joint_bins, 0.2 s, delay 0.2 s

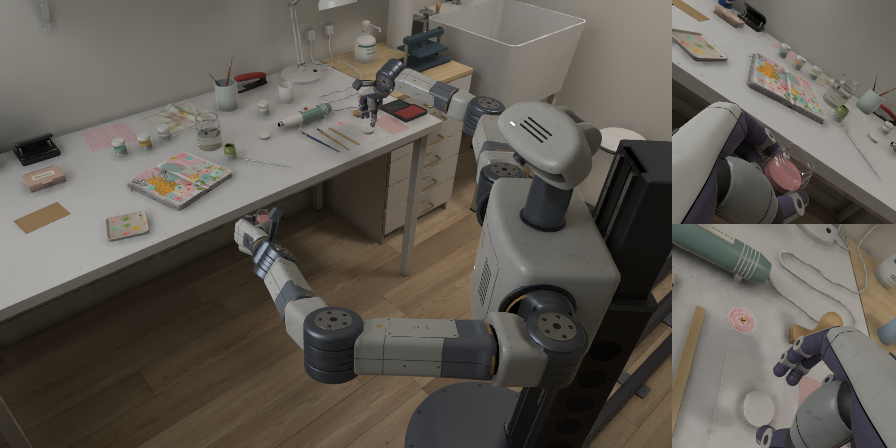R joints 88 95 -80 61 -113 65 -146, 372 -849 51, 0 0 -100, 42 -91 1, 47, tips 15 16 125, 24 78 126, 6 78 125, -10 41 65, -22 39 59. L joints 90 5 -106 72 -34 -4 -154, 620 -242 71, -18 -93 -32, -98 20 -5, 10, tips 17 -25 123, 17 -54 124, 6 -46 60, -10 -43 56, -22 -42 51. Torso joints 456. Base. Camera 372 809 886, 5 -79 -61, -100 -7 1

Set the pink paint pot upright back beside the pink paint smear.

130 129 134 139 121 139 136 133 128 126 128 127 130 128 128 129 128 128 128 128 128 128 128 134 126 119 132 134 119 131 0 128 128 128 128 128 128 128 128 128 128 128 128 128 128 128 128 128 128 128
